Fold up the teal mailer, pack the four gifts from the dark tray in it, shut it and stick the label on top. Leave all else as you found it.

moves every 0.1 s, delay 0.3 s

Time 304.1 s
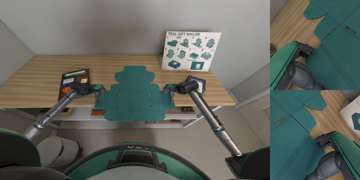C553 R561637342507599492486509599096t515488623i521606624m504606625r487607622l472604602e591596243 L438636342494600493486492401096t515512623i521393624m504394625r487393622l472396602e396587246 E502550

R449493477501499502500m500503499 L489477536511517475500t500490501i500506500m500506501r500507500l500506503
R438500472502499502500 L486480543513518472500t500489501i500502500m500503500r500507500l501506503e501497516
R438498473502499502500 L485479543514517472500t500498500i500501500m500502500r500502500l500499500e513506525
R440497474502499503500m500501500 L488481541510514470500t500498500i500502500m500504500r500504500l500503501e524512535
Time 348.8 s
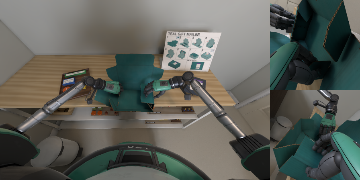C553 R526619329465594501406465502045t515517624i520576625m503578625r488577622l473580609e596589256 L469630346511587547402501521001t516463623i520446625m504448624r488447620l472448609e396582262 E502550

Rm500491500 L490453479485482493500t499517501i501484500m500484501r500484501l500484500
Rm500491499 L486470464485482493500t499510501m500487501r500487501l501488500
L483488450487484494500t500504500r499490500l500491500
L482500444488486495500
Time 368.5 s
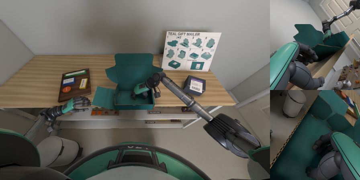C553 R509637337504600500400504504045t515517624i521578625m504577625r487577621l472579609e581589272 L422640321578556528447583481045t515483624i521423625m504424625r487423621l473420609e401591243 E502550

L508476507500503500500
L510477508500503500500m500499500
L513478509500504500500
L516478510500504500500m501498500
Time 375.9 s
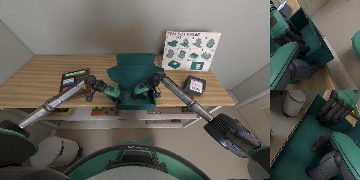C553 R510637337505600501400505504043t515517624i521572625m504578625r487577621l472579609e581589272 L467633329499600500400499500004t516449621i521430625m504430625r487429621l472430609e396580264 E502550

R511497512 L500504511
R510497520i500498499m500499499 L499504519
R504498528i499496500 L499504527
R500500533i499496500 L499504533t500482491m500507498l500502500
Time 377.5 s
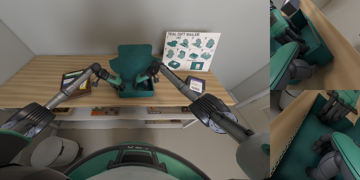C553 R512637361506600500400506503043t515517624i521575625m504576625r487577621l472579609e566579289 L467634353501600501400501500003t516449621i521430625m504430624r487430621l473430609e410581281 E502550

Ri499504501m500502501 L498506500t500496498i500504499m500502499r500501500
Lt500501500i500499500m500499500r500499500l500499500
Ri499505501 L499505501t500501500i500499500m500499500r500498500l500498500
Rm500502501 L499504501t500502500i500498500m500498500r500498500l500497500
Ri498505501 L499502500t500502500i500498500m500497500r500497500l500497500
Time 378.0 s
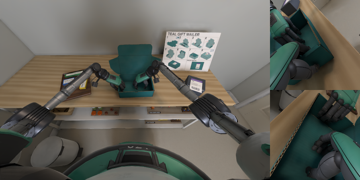C553 R512637361505600500400505503044t515517624i522575625m504576625r487577621l472579609e566579289 L467634353501600501400501500005t516450622i521429625m504429624r488430621l472431609e410581281 E502550

L499496500t500509501i500494500m500494500r500494500l500494500
Ri498506501 L499472499t499523502i500487500m500487500r500489500l500490500
L498448500t499528502i500486500m500488501r500489501l500490500
Rm500503501 L495447506500500503500t499523501i500492500m500493500r500494501l500495500
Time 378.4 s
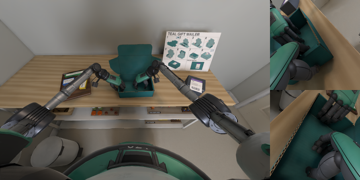C553 R512637361505600500400505503044t515517624i522575625m504576625r487577621l472579609e566579288 L467634352500600500400500499010t516452622i521426625m504427624r488427621l472428609e410581281 E502550

Ri499506501 L492462513499499506500i500500501m500500501r500499500l500500499
L493485514499498507500t500506500i500504500m500504500r500503500l500503500
L496505509499498505500i500505500m500505500r500504500
L499514504i500505500m500505500r500505500
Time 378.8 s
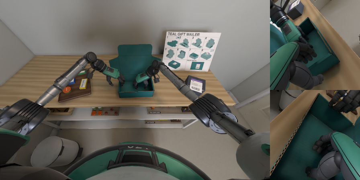C553 R512637361505600500400505503045t515517624i520577625m504577625r487577621l472579609e566579289 L465616353497600501400497499050t515479624i521413625m504415625r488417622l472418609e406577282 E502550

Ri500503501m499501501 L500512502500500501500i500505500m500504500
Ri500502500 L498512501i500505500m500503500
L497513501m500502500
Ri501501500 L494516501m500501501
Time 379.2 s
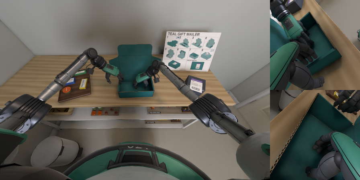C553 R512637361505600500400505503046t515517624i520579626m504578626r487577621l472579609e566579288 L464617356491600500400491497047t515483624i521420625m504421625r488422622l472421609e408575285 E502550

L492520500
Ri501500500m500499500 L492520500m500500502
Ri502499500 L492520500m500500503
Ri502498500 Li499503500
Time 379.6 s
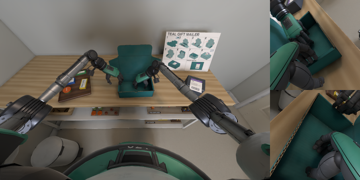C553 R512637361505600500400505503047t515517624i520580625m504579626r487577621l472579609e566579289 L463618357493600501400493497045t515483624i521422625m504424623r488423622l472421609e408575286 E502550

Rm500498500 Li499503501m499500504
Ri502498500
Ri501497500 Lm499499505
R501505500m500498500 L492517501498499505500t500504500i500499500m500495504r500496500l500496500
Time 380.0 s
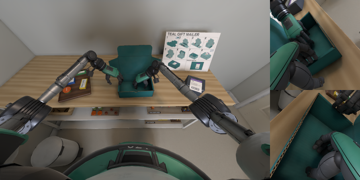C553 R512637361505600501400505504047t515517624i521579625m504578625r487577621l472579609e566579289 L463619357495600501400495497045t515483624i521422625m504423623r488423622l472421609e407576285 E502550

R501482500499499497500i501497501 L491501501498495505500t500510500i500493500m500488504r500491500l500491500
R500455501i501497501m501498501 L489485500498489504500t500515500i500485500m500482504r500486500l501490499
R503439501502504500500i500499500m501500500e523490502 L486481499499479502500t500517500i500481499m499475501r500484500l501489497
R511444497506511502500 L483485497501470501500i500487499m500485498r500488500l500492497e474494480
R525465493511520504500i499501499 L481493495501466501500i500495499m500496497
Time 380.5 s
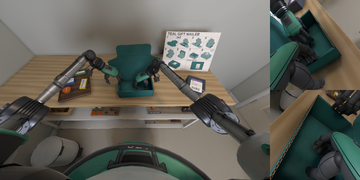C553 R512632360507600500400507503044t515517624i522577626m504577625r487577621l472579609e567579288 L461617356493600500400493493056t515489624i521418626m504417627r488417622l472414610e406575284 E502550

R535485492515527507500i499501500 L482495496501466500500m500503498
R538496492516530508500 L483496498501467499500m500504499
R537498493516530507500 L482496499501467499500m500502500
R535498494516530507500 L477496499501467499500
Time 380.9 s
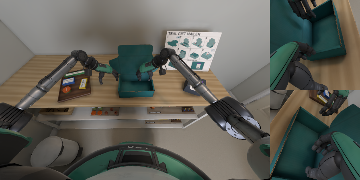C554 R519613360504599511403501524044t515517624i521576625m505577625r487577621l472579609e580578284 L455612355493600498412493452086t515503624i521403625m504400626r488403622l473405606e397573276 E502550

R533497494517530507500 L472497500501467499500
R532496493517530507500e505519448 L463497503501467499500
R533496493517529507500e491524447 L454498507501467499500
R536496494517530507500 L445498511500470499500
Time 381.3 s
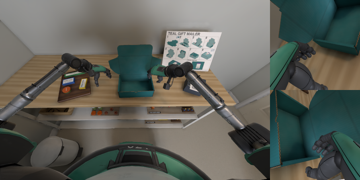C554 R534611358503594533423482561045t515517624i521577626m505577625r487577621l472579609e596585262 L446610354496600498444496417085t515504624i521403625m504403625r488403622l473404606e390571266 E502550

R539495495515531507500 L440499514500473500500
R547489495508532509500 L437500515500475500500
R554483496500531511500 L437500515501475500500
R560477496492527513500 L438499515501474500500
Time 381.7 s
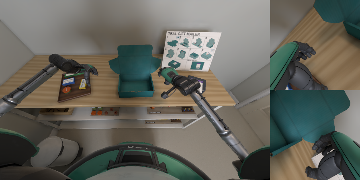C553 R551608355514584553462455581045t515517624i521577626m505577625r487577621l472579609e591597236 L422608359499600498491498400085t515504624i521403625m504403625r488403622l473404606e383567259 E502550

R563474496486522515500 L444499513501476500500
R563472496484520517500 L465499508501484500500
R557474497485519516500 L488500503
R535483497490512510500
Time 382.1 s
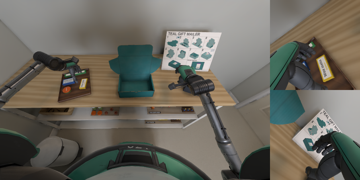C553 R572600353517588543499456590045t515517624i521577626m505577625r487577621l472579609e585600233 L400608364500600500523499403085t515504624i521403625m504403625r488403622l473404606e382565258 E502550

R513494498 L501500500
R502500499499501500500
R500500500
hold
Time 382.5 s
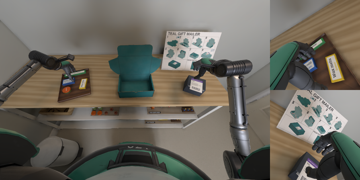C554 R590592351506597525526474593045t515517624i521577626m505577625r487577621l472579609e588597244 L393608365500600500533500405085t515504624i521403625m504403625r488403622l473404606e382565259 E502550

hold
hold
R501500500 L501499499
hold
L500500499
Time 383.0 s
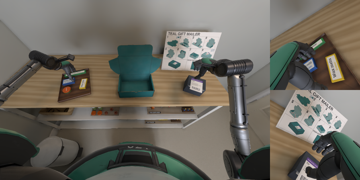C554 R590592351507597525526474593045t515517624i521577626m505577625r487577621l472579609e588597245 L394608366500600500532500405085t515504624i521403625m504403625r488403622l473404606e382565259 E502550

hold
hold
B502504500
R500500500 B507515501
B513529501
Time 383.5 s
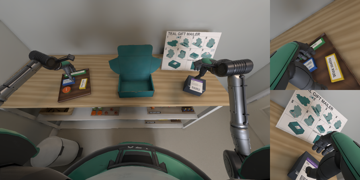C554 R591592351507597525526474593045t515517624i521577626m505577625r487577621l472579609e589597245 L394608365500600500532500405085t515504624i521403625m504403625r488403622l473404606e382565259 E502550

B519541501
L493505503499500499500 B522547501
L496503502 B521546502
B517538502
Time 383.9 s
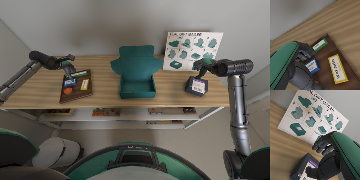C553 R590592351506597525526474593045t515517624i521577626m505577625r487577621l472579609e586597246 L393606366499600501532501405085t515504624i521403625m504403625r488403622l473404606e380565260 E502550

B511524501
hold
hold
hold
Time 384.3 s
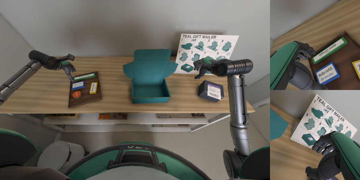C554 R591592351507597525526474593045t515517624i521577626m505577625r487577621l472579609e590597244 L394609365501600500532499405085t515504624i521403625m504403625r488403622l473404606e384565258 E502550

hold
hold
hold
hold
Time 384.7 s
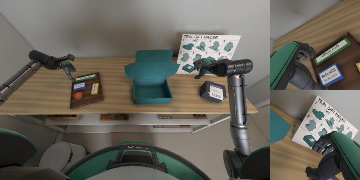C553 R590592351507597525526474593045t515517624i521577626m505577625r487577621l472579609e588597245 L393607365500600500532500405085t515504624i521403625m504403625r488403622l473404606e381565259 E502550

hold
hold
hold
L497523500
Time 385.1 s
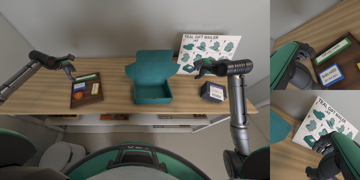C554 R591592351507597525526474593045t515517624i521577626m505577625r487577621l472579609e589597244 L394608365500600500532500405085t515504624i521403625m504403625r488403622l473404606e383565259 E502550

L495545500
L497554499
L499545500
L500528499
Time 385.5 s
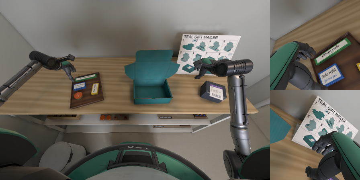C554 R591592351507597525526474593045t515517624i521577626m505577625r487577621l472579609e588597245 L393614365500600500532500405085t515504624i521403625m504403625r488403622l473404606e384568258 E502550

L500510500
hold
hold
hold
